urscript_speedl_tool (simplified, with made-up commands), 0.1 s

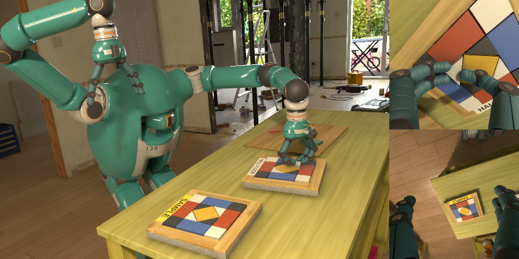R -231 142 895, 0 100 0, 77 0 64, 126, tips 0 -75 146, 12 74 147, -12 74 147. L 282 431 965, 0 100 0, -95 0 -31, 13, tips 0 17 130, 12 -13 131, -12 -14 131. Base. Camera 468, -3 28 96, 99 10 0

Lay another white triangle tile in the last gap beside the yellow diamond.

right: speedl(in_tool([0.000, 0.000, 0.000, 0.00, 0.00, 0.00]), a=5)
right: rq_move(0)
right: set_thumb([0.000, 0.000, 0.000])
right: set_index([0.000, 0.000, 0.000])
right: set_middle([0.000, 0.000, 0.000])
left: speedl(in_tool([-0.003, 0.004, 0.016, 0.00, 0.00, 0.00]), a=5)
left: rq_move(255)
left: set_thumb([0.000, 0.000, 0.000])
left: set_index([0.000, 0.000, 0.000])
left: set_middle([0.000, 0.000, 0.000])
set_base([0.000, 0.000, 0.00])
